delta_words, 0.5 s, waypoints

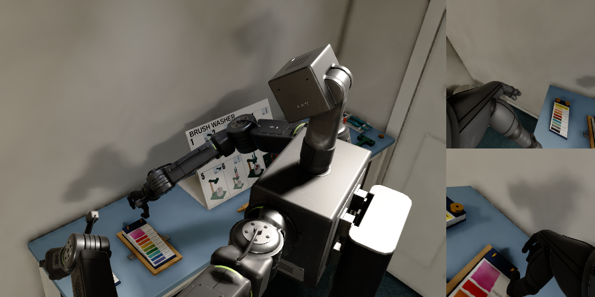R -193 1068 1102, -1 100 -7, -70 4 71, 23, tips 13 15 91, 13 64 92, 5 36 62, -9 34 55, -19 33 49. L -273 827 692, 14 81 57, 98 -18 2, 81, tips 12 11 103, 20 -89 104, 5 -90 106, -8 -34 55, -18 -33 50. Base. Camera 1157, 5 58 81, 100 -8 0

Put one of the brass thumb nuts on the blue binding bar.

R right 184 down 26 away 61 tipaway 1 ccw 34 close 1t500499500i500500500m500500499r500500500l500500500 L right 1 up 1 away 1 tipaway 0t500499500i500500500m500500500r500500500l500500500 B500500500
